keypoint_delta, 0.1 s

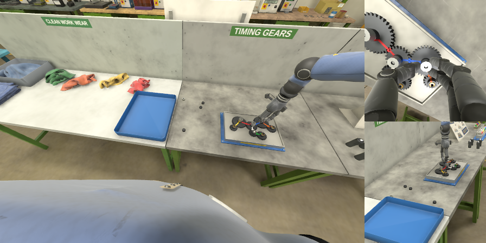R 535 640 480, 0 100 0, 91 0 41, 19, tips 0 -22 177, 15 20 179, -15 18 179. Base. Camera 717, 0 81 58, 100 1 0

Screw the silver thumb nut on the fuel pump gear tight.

R500500500516501507483501492t500521491i500483493m500486493 B500500500
